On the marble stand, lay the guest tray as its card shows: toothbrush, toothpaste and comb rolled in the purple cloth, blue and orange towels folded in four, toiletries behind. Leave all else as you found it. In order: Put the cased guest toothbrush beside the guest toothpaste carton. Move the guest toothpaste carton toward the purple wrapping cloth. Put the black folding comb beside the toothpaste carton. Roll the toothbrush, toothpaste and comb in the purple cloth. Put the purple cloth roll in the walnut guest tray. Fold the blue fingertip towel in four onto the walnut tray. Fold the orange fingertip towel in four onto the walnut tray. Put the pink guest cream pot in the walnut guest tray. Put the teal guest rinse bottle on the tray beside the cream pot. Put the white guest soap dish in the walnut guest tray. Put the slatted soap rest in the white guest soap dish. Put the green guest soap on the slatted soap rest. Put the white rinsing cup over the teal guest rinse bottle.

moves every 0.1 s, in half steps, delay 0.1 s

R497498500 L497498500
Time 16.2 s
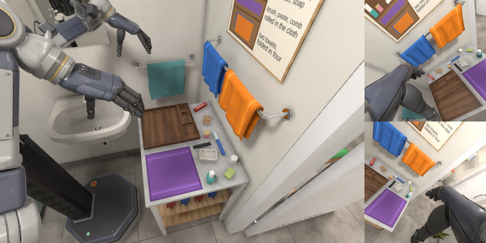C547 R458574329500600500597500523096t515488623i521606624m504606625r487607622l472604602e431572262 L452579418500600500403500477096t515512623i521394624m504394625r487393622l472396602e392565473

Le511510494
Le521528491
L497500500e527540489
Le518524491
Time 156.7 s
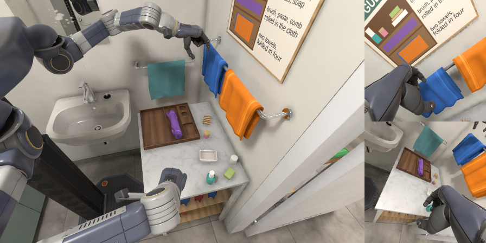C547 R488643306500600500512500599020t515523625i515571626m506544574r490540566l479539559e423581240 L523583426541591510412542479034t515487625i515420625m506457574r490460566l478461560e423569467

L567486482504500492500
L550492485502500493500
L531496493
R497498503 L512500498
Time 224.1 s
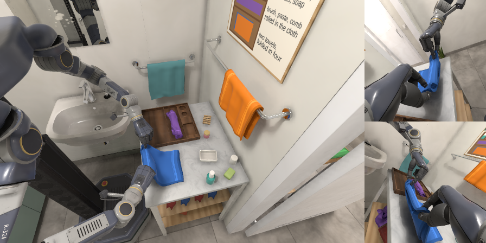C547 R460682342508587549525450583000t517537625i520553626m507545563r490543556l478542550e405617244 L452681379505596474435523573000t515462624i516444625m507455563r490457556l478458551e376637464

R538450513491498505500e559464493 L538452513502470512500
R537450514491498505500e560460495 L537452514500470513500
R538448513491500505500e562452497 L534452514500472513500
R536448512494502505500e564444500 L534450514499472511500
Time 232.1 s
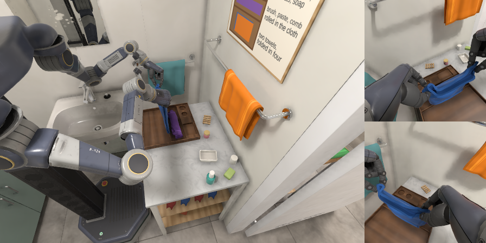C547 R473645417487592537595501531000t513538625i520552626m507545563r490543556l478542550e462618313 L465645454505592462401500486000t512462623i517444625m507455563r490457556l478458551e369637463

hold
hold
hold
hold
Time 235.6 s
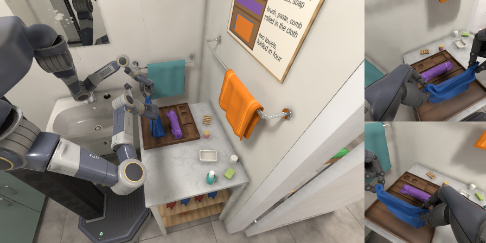C547 R455665413481592535595508530000t513538625i520552626m507545563r490543556l478542550e455629310 L447665450500592461402493484000t512462623i517444625m507455563r490457556l478458551e355648443

R484526493 L483524495e511522450
R484526493498500501500 L483526495500500503500e516522446
R485526494500500503500 L485526494e519520447
R485524497500500503500 L485524494500500503500e516516453
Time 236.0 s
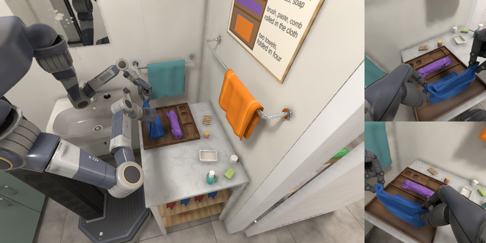C547 R452671412480592535595510530000t513538625i520552626m507545563r490543556l478542550e453632309 L444671449498592460402491484000t512462623i517444625m507455563r490457556l478458551e358653431

R486522496 L486522496e515512462
R489516496 L489516496501500502500e515508470
R492512496498500501500 L493510498501500502500e511506478
L496504498
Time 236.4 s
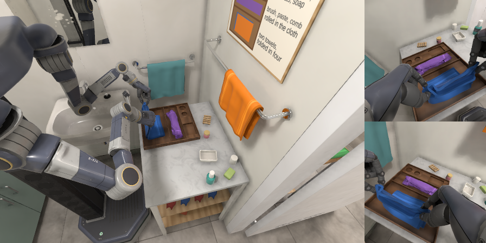C547 R450675411479592534595511530000t513538625i520552626m507545563r490543556l478542550e451633309 L442675449497592460402490484000t512462623i517444625m507455563r490457556l478458551e361655423

L497502497
hold
hold
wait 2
R500506497 L499504498
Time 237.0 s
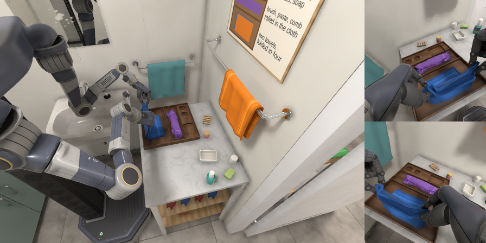C547 R450675411479592534595511530000t513538625i520552626m507545563r490543556l478542550e451633309 L442675449497592460402490484000t512462623i517444625m507455563r490457556l478458551e362655422

R500512497501500502500 L499512498500500503500e508502491
R500518497500500503500 L500518497e512504490
R502524499498500504500 L502522499500500503500e509504492
R503528500499500506500 L503528500501500504500e507502497
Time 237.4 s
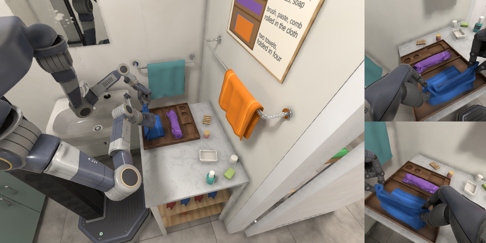C547 R450679411477591533595513530000t513538625i520552626m507545563r490543556l478542550e450634308 L442679449495591460402488484000t512462623i517444625m507455563r490457556l478458551e364656420

R506530501499500506500 L506530501501500507500e510500500
R507530499499500506500 L507530499499500506500e510500502
R507530499498500507500 L507530499499500506500e508500507
R510530500498500507500 L510530502499498508500e507500515
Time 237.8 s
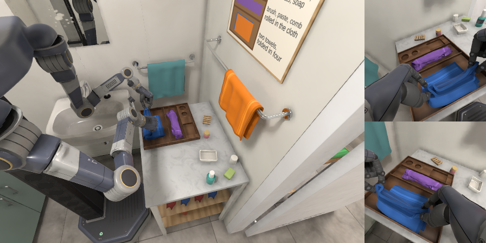C547 R452686412472590532594518530000t513538625i520552626m507545563r490543556l478542550e449635308 L444686449491591459403483485000t512462623i517444625m507455563r490457556l478458551e366656421

R514528501498500507500 L513530503499498508500e508498522
R515528503496500508500 L515528503499500508500e505496529
R518526503498500510500 L515526503499500508500e505492537
R520526502498502510500 L518526503500500510500
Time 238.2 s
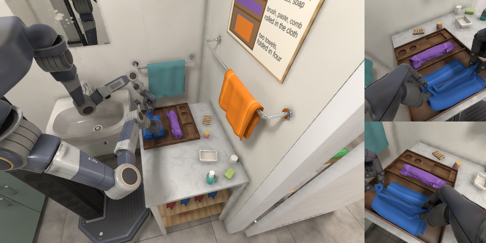C547 R455693413466589530592525529000t513538625i520552626m507545563r490543556l478542550e450635310 L447693450484589458404476485000t512462623i517445625m507455563r490457556l478458551e367655427

R520524502498502510500 L520526502500500510500
R520524502498500510500 L522522502499500508500
R522522502498500510500 L522520505498500510500
R522518502496500508500 L521518504499500508500
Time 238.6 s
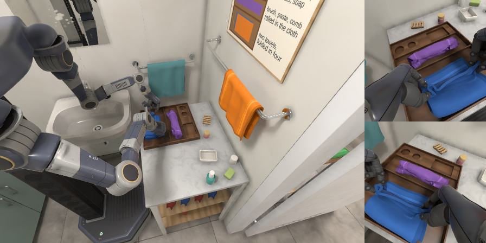C547 R460698414460587529590533528000t513537625i520552626m507545563r490543556l478542550e451634313 L452698451477587457406468485000t512462623i517445625m507455563r490457556l478458551e370653437

R521516504496500508500 L520516502499498508500
R517512502498500507500e510488515 L517512502501498507500
R513506500 L511506501501500504500
R506502498501500502500 L506502501
